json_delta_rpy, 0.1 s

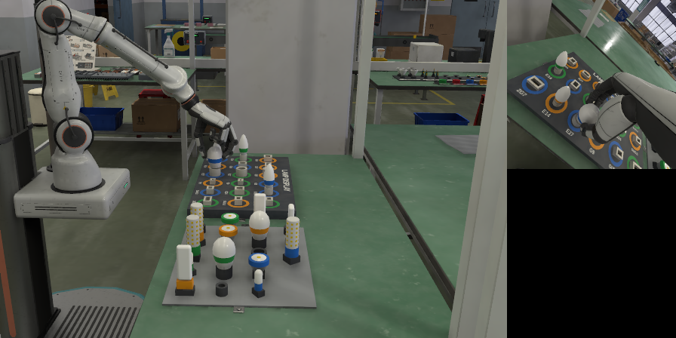R 490 173 105, -1 0 -100, 98 18 -1, 47, tips 22 33 176, 34 101 178, 9 101 178, -15 60 80, -31 59 73. Base. Camera 678 -1632 662, -3 95 -32, 100 3 1

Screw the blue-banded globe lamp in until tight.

{"arm": {"position": {"x": 0.0, "y": -0.1, "z": -1.0}, "rotation": {"roll": -0.1, "pitch": -0.1, "yaw": -4.5}, "grip": 0.24}}
